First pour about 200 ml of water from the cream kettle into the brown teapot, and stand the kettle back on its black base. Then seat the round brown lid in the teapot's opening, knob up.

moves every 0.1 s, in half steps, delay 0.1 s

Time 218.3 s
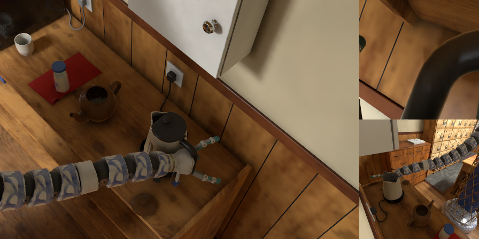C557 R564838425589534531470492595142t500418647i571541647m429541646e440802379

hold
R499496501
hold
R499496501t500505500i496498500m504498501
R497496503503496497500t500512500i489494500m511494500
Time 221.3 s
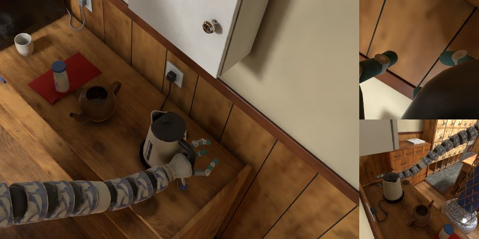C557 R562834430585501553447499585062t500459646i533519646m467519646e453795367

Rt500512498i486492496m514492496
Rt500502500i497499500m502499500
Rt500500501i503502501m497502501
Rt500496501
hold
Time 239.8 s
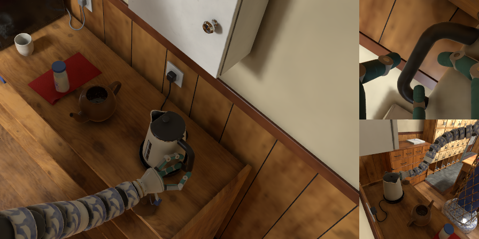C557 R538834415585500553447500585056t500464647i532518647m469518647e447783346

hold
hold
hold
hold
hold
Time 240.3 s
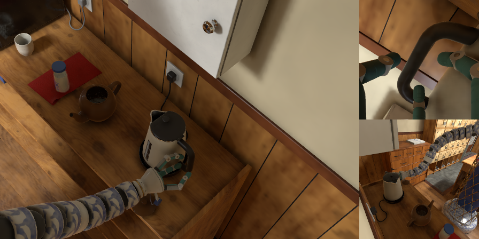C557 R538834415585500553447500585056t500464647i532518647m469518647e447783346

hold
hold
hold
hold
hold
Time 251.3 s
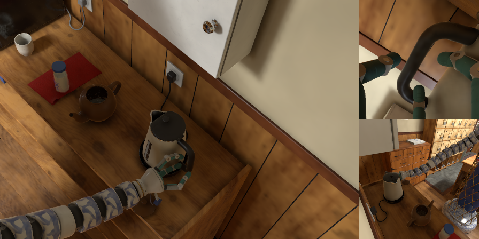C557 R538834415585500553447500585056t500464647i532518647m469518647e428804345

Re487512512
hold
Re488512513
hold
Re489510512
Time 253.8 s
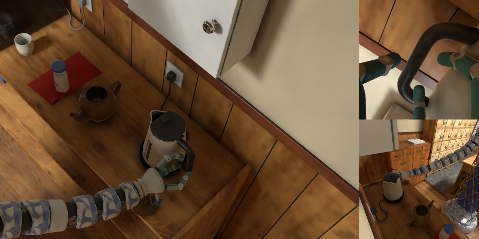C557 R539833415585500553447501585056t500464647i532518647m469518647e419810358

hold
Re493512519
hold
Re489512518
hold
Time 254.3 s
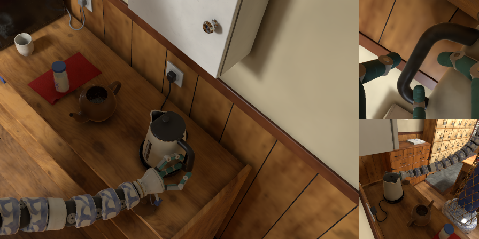C557 R539834415585500553447500585056t500464647i532518647m469518647e418812361

R496496498e492512515
Re492512515
hold
Re492514512
R497494500
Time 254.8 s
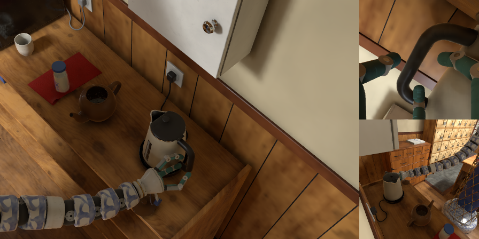C557 R538834415585500553447500585056t500464647i532518647m469518647e416814363

Re495516507
R499496501e498522507
Re495516510
hold
R499490499e497514503
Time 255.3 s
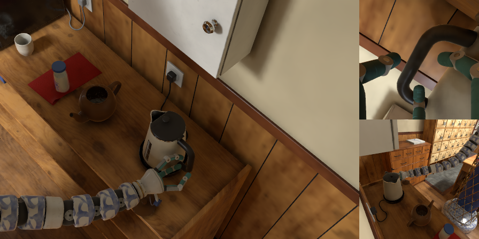C557 R538835415585500553447500585056t500464647i532518647m469518647e415817365

Re499514499
R497496497
R497494503e498520491
Re496522487
Re498526486
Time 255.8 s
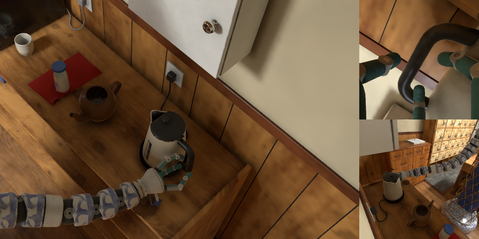C557 R538834415585500553447501585056t500464647i532518647m469518647e414818367

R497496503e498530483
Re498534480
Re497538479
Re497542476
R494496500500500503500t500505500i495498500m505497500e496544474
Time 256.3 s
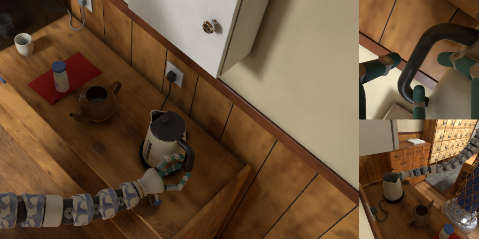C557 R538834415585500553447500585056t500464647i532518647m469518647e414818367

R490500495498500510500
R488502489496500517500t500505500i495498500
R488504487496500522500t500505500i496497500m505497500
R491508484494500524500t500502499i497498499m503498499
R497508484494502527500t500501500i499499500m501499500
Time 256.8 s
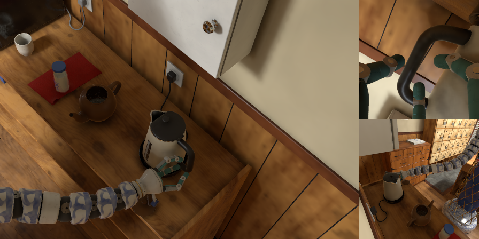C557 R537835413584510553447497585042t500471646i526515647m475514647e413814370

R497512484493502531500t500504499i494497498m506497498e497506503
R498510486491504535500t500510497i487493495m513493495e508554452
R499506484491504535500t500500501i499500500m501500500e514552450
R508496482491506532500t500498502i503501502m497502502e524546452
R518476484491506532500t500495502m493504503e537534451
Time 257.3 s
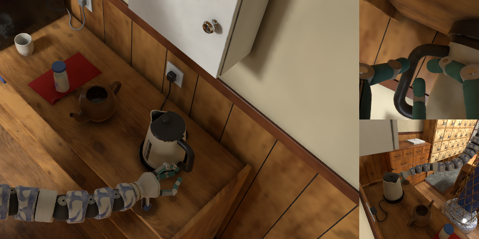C557 R533844411581527553448491585029t500476645i519511644m482511644e411813371

R528448486491508529500e550520445
R526438493491510535500e561502443
R524430494489512539500e573480440
R522430494489516545500e582458445
R513434491486518550500e589438453
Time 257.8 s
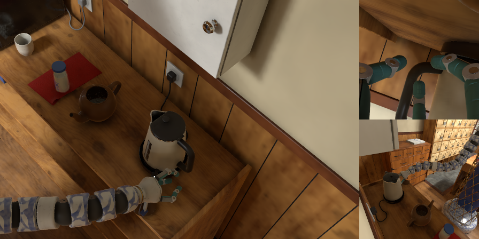C557 R534848407575545549451486586038t500472647i523513647m477514647e415819361

R505442488484520554500e590424466
R497454484484522557500e589416480
R488464481483522556500e580414496
R477486477484520552500e565426504
R473490479486518547500e559432506
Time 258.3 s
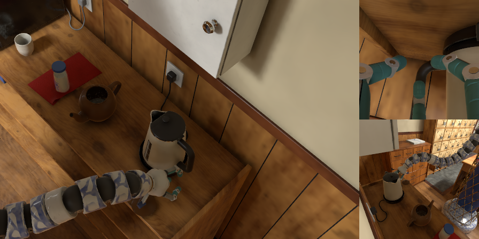C557 R533842404559573535469481593039t500472647i523513647m477514647e430806357

R466492480486518545500e558434505
R460492476485518546500e552434504
R456490475485518546500
R455488476485518546500
R450486474483520544500e550428511
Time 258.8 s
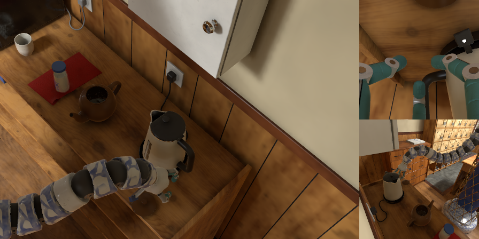C557 R525840399538590520487484598039t500472647i523513647m477514647e439793360

R446486476483520544500e546424510
R445482474483522544500e543424510
R445476474483522542500e539424519
R447480477485520537500
R453486480487516533500
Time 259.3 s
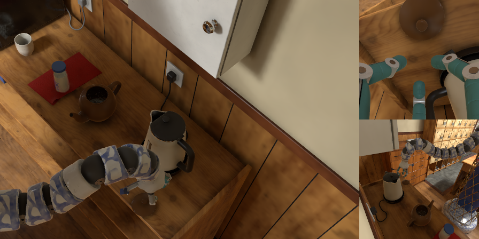C557 R515836394513599506505494600039t500472647i523513647m477514647e447779362

R461488484490512528500
R472488490493508519500e510456520
Re504466513
hold
R493500498
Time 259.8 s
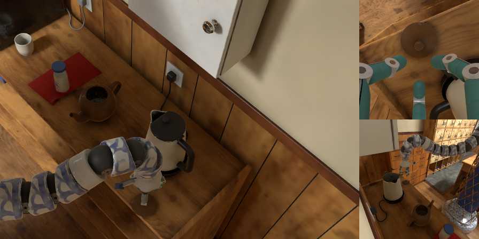C557 R509834391501600500511500599039t500472647i523513647m477514647e449772365

hold
R497498500
R497498500
hold
hold
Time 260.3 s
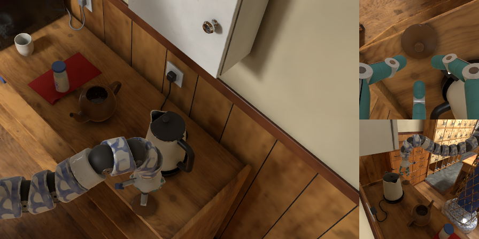C557 R509834391500600500511500599039t500472647i523513647m477514647e449771365

hold
R497498500
hold
hold
hold
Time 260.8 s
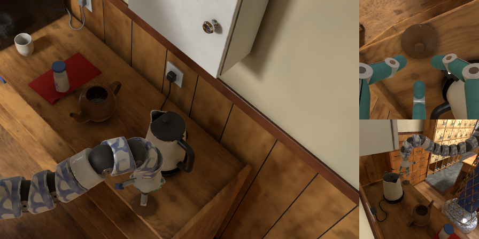C557 R509835391500600500511500599039t500472647i523513647m477514647e449771366

hold
hold
hold
hold
hold
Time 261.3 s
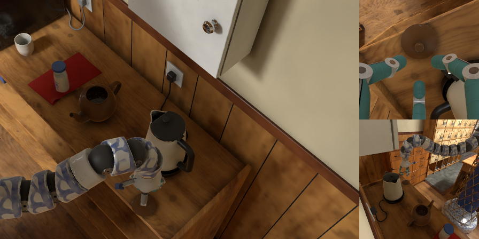C557 R509835391500600500511500599039t500472647i523513647m477514647e449772366

hold
hold
hold
hold
hold
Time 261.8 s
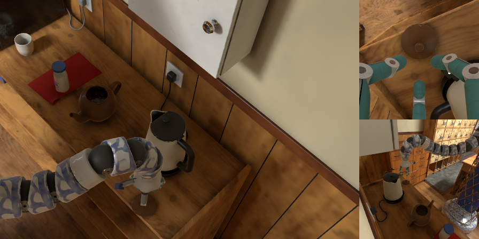C557 R509835391500600500511500599039t500472647i523513647m477514647e449772366

hold
hold
hold
hold
hold
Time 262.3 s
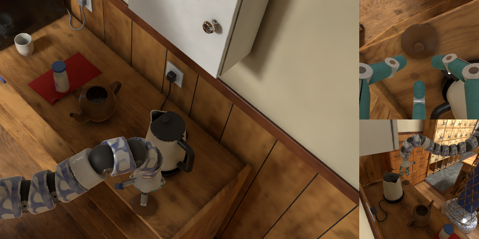C557 R509835391500600500511500599039t500472647i523513647m477514647e449772366

hold
hold
hold
hold
hold
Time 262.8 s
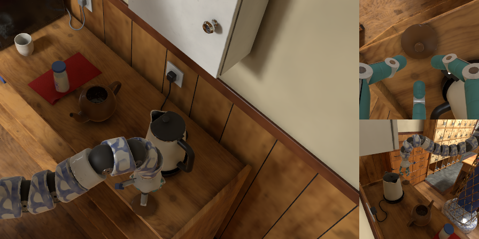C557 R509835391500600500511500599039t500472647i523513647m477514647e449772366

hold
hold
hold
hold
hold
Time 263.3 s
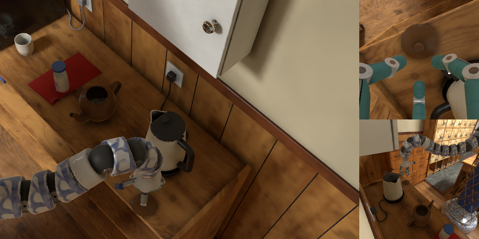C557 R509835391500600500511500599039t500472647i523513647m477514647e449772366

hold
hold
hold
hold
hold
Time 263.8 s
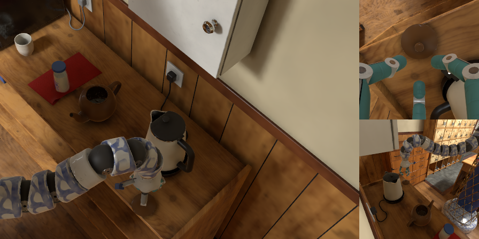C557 R509835391500600500511500599039t500472647i523513647m477514647e449772366

hold
hold
hold
hold
hold
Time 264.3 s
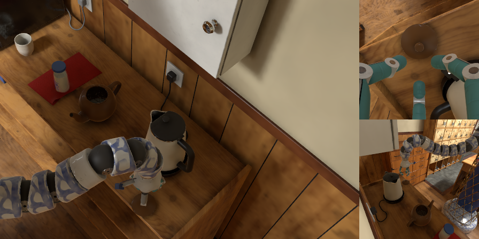C557 R509835391500600500511500599039t500472647i523513647m477514647e449772366

hold
hold
hold
hold
hold
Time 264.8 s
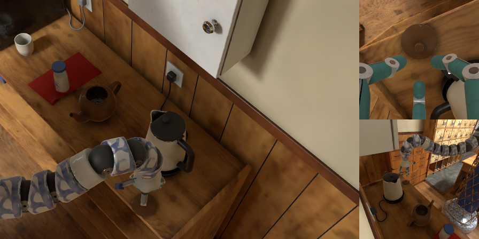C557 R509835391500600500511500599039t500472647i523513647m477514647e449772366

hold
hold
hold
hold
hold
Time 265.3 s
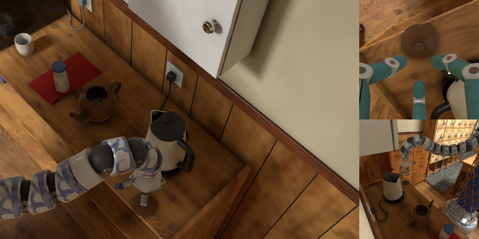C557 R509835391500600500511500599039t500472647i523513647m477514647e449772366

hold
hold
hold
hold
hold
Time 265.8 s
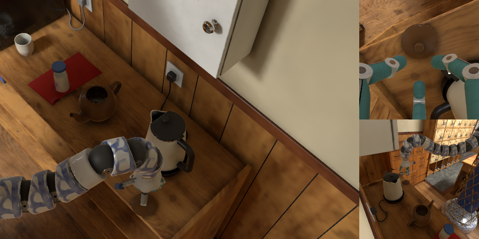C557 R509835391500600500511500599039t500472647i523513647m477514647e449772366

hold
hold
hold
hold
hold
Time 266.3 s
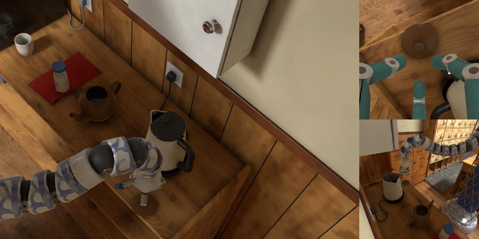C557 R509835391500600500511500599039t500472647i523513647m477514647e449772366

hold
hold
hold
hold
hold
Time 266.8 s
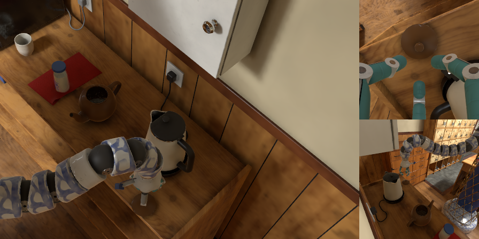C557 R509835391500600500511500599039t500472647i523513647m477514647e449772366

hold
hold
hold
hold
hold
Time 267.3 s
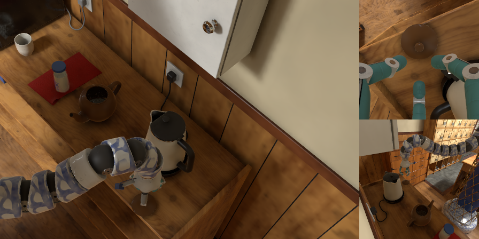C557 R509835391500600500511500599039t500472647i523513647m477514647e449772366

hold
hold
hold
hold
hold
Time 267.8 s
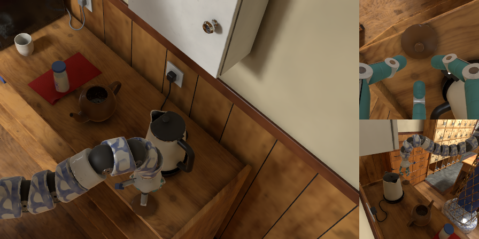C557 R509835391500600500511500599039t500472647i523513647m477514647e449772366

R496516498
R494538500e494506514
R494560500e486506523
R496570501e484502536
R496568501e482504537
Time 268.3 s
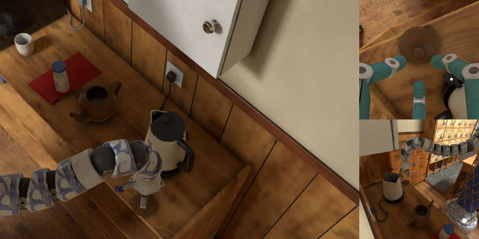C557 R509843391499600500511500599039t500472647i523513647m477514647e447772368

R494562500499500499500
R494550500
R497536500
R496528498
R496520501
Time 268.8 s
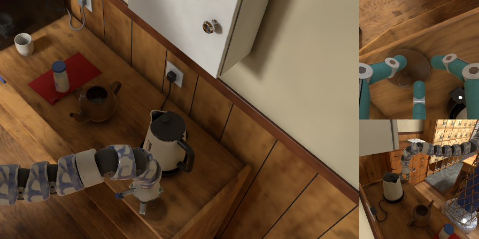C557 R509854391500600500511500599039t500472647i523513647m477514647e445775373

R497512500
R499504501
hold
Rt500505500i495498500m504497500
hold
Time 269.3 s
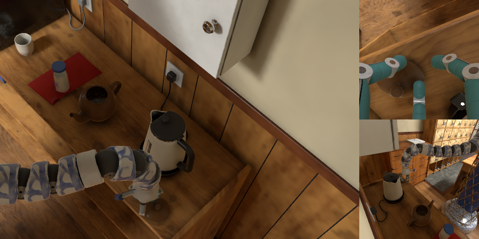C557 R509855391500600500511500599037t500473647i523513647m477513647e445776373

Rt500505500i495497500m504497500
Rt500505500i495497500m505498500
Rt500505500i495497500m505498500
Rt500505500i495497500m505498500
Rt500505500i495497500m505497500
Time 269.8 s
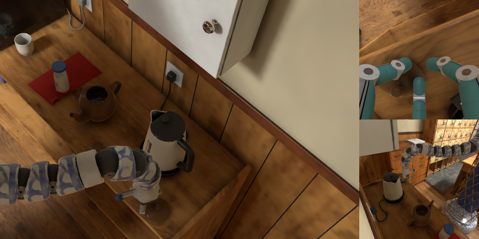C557 R509855391500600500511500599021t500482647i515509647m484510647e445776373

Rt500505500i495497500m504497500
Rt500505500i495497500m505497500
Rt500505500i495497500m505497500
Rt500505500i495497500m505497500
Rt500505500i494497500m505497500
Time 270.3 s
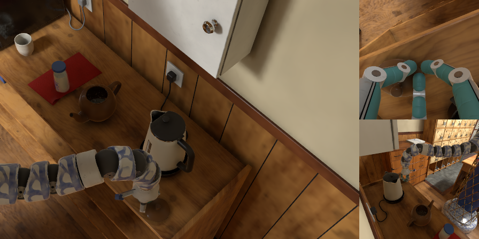C557 R509855391500600500511500599005t500489647i509505647m490506647e445776373

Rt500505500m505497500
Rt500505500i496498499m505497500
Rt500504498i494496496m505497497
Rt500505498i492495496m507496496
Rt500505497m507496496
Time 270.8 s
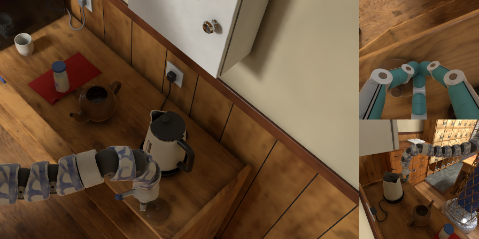C557 R509855391500600500511500599000t500492647i506503648m493504647e445776373

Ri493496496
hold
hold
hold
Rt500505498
